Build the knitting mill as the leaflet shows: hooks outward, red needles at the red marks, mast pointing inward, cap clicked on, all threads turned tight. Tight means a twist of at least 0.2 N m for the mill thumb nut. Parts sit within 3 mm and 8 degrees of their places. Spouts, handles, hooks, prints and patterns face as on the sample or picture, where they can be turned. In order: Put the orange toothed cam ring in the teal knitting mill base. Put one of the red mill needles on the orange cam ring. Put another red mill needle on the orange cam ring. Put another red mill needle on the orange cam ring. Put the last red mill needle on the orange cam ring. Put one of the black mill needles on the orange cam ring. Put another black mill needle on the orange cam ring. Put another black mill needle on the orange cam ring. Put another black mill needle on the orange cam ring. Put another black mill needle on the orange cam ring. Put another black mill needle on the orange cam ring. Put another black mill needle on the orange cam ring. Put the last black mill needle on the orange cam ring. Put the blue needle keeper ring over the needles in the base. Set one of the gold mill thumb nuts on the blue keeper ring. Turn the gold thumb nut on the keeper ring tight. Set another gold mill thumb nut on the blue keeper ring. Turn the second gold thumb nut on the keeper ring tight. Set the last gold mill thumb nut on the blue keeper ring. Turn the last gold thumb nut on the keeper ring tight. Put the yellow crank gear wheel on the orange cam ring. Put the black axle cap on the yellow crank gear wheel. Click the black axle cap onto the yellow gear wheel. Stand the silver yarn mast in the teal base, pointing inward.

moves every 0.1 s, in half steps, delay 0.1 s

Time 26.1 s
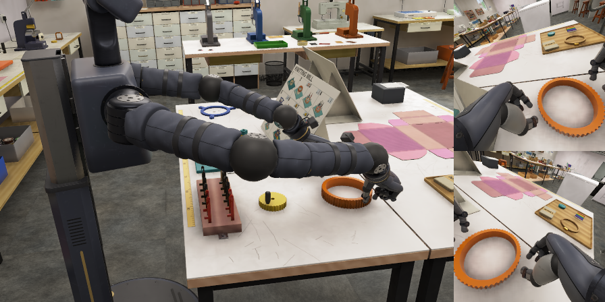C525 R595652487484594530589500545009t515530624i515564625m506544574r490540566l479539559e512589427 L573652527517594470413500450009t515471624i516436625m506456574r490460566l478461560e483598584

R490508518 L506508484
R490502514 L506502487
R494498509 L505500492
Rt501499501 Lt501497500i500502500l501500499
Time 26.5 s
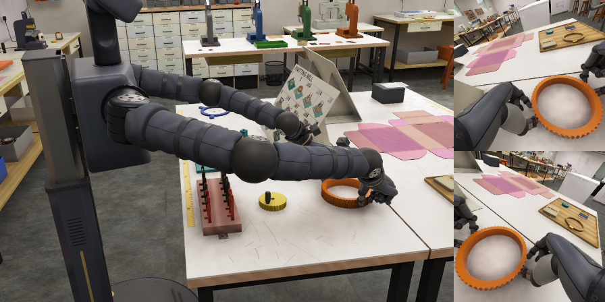C525 R593655490484594530589500545009t514530624i515564625m506544574r490540566l479539559e512590427 L574655525517594470413500450009t515471624i516435625m506456574r490460566l478461560e483600579

Lt502493499i501506499m500500498r500500498l501500498
Rt503499501 Lt502489497i501510497m500500497r500500497l501500497
Li501510497m500500497r500500497
R498496504 L500494496t502497499i501505499m500500497r500500497l501500497
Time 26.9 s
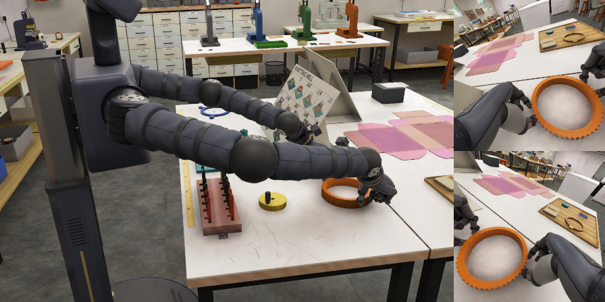C525 R593655490485594530589500545010t513529624i515565625m506544574r490540566l479539559e512590427 L575655525517594470413500450004t514466623i516438624m506456572r490460564l479461558e483600579

R498486504t504500500 L500484493t502501501i500501500m500500497r500500497
R499472506t505500500i500499501 L498470494t502502501i500499500m500500497r500500497l500500498
R499460506e497476495 L498458494t502503501i500499500m500500497r500499498l500499498
R497438507e498468494 L500438496t502503501i500499501m500500499l500499499
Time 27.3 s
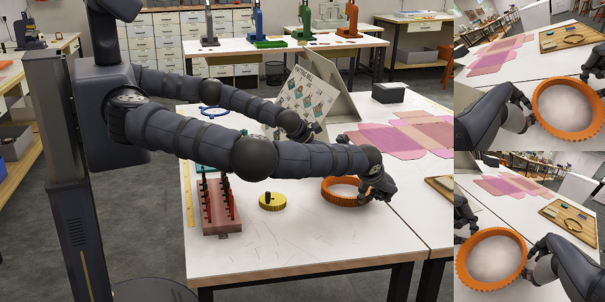C525 R593652490484594530589500545011t513528624i515564625m506544574r490540566l479539559e512589427 L575652524517594470413500450001t513464623i516440624m506456569r490460561l479461555e483598579

R496414505t506501500e495464489 L500414496t502504501i500498501m500500501r500499501l500500501
R496394505e495460492 L498394494m500500502
R496384505t506502500e494454494 L498384494m500500503r500500502l500501502
R497386507t506502500i500500499e498456501 L497386495i500499500r500500502l500500502
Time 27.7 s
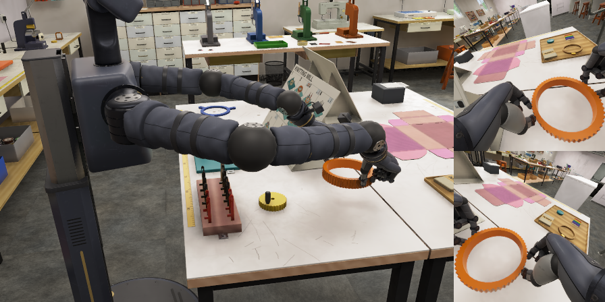C525 R593635490485594530589500545011t513528624i515564626m506544574r490540566l479539559e510581425 L575635524517594470413500450004t513467623i516438625m506456568r490459561l479460555e484590581

R499394506t507502500e498462504 L498394497t503502501m500500502r500500502e501432497
R499414506e500470504 L500414496500502500500m500500502e496434493
R496442505e500480504 L500442496t502502501r500500501l501500501
R498468504e499490503 L498468494
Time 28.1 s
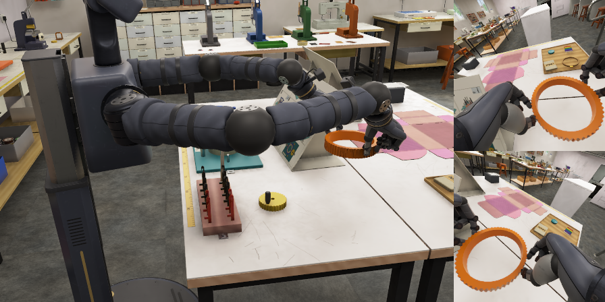C525 R593614490485594530589500545010t514529625i515564625m506544574r490540566l479539559e510573425 L575614525517594470413500450006t513468624i515436625m507456571r490459563l478460557e484576581

R499486506i500501500e499492503 L500486496r500501501
Re502496503 Lm500500501
Rt507502499 L500496496l500500501
hold
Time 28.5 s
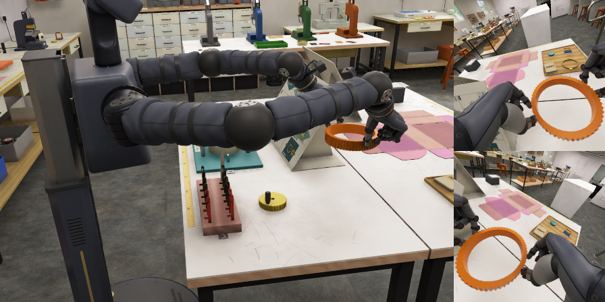C525 R593610490484594530589500545010t515529625i515564625m506544574r490540566l479539559e510571425 L575610525517594471413500450007t513468624i515436625m507456572r491460564l479460558e484574580

L498498494 B500500499
Rt504501500 B500500493
Rt502505499i501496499m500500499 B500500485
Rt501509498i501491498m500500497r500500497l500500497 B500500477
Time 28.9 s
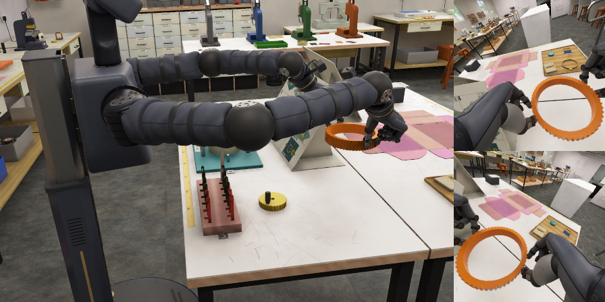C525 R593610489485594530589500545010t515529624i515565625m506544574r490540566l479539559e509572425 L575610524517594470413500451007t513468624i515436625m507456573r491460564l479460558e485574580

R497498499t502511497i502490497 L498498489 B500500470
Rm500500497r500500497 B500500462
Rt502504500i501495499m500500497r500500497l501501498 B500500456
Rt501500501i500499500m500500497l501501498 B500500450
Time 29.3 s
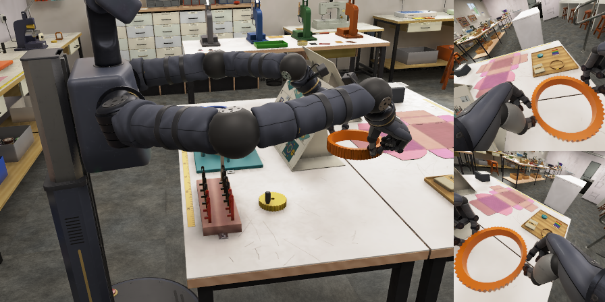C525 R589610473487594531593500537000t514538622i516558623m507544571r490540563l479539557e501572416 L575610508514594469409500459007t512469624i515436625m507456573r491460564l479460558e490574572

R498498504t501498501m500500497r500500497l500501498 B500500444
R497498502t501497501i499502501m500500497r500501498l500500498 L497498492 B500500438
Rt501496501i499503501l500500499 B500500433
Rt501495501i499503501m499500500r500501500 B500500429
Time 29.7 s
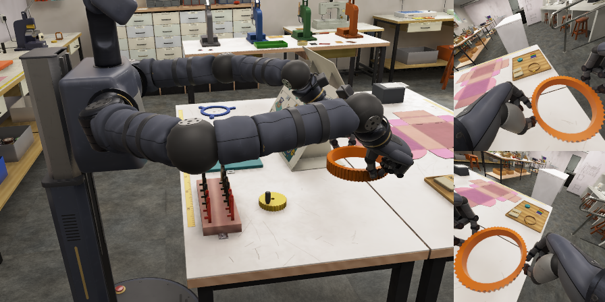C525 R580610443493594533598500521000t514537623i516558624m507544567r490540559l479540554e482572401 L571610480509594467403500475007t512469624i515437625m507456573r491460564l479460558e498574557

Ri500503500m500500502r500501502l500500502 B500500425
Rt502496501m500500503r500500503 B500500422
Ri500502501m500500503l500499502 L495498496 B500500420
Rr500500502l500499502 B500500418
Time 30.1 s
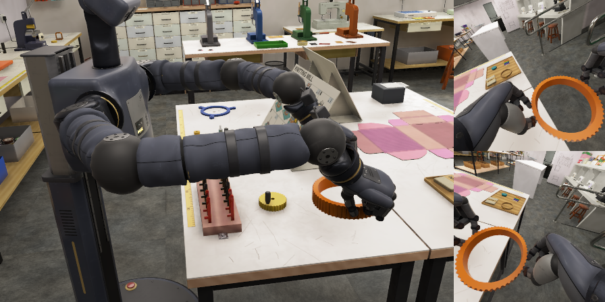C525 R558610405500594534600500498004t513534623i516561624m507544569r490541561l478540555e454572387 L558610444501594466400500497007t512469624i515437625m507456573r491460564l479460558e505574535

Rt502498501i500502501m500500502 B500500417
Rr500500502 B500500416
Rm500500502l501500501 B500500417
Rt502498500 B500500418
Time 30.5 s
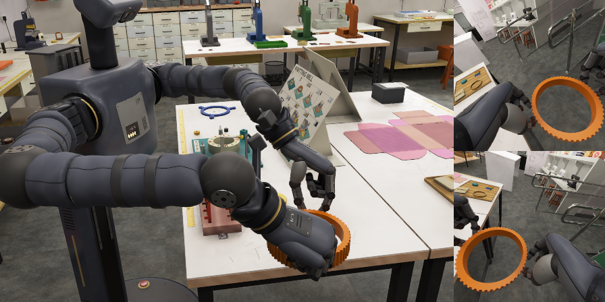C525 R526610371509594533596500473006t513532624i516562625m507544571r491541563l478539557e421572379 L535610408493594467402500522007t512469624i515437625m507456573r491460564l479460558e506574510

R500496504 B500500420
B500500423
B500500426
Rl500500501 B500500430
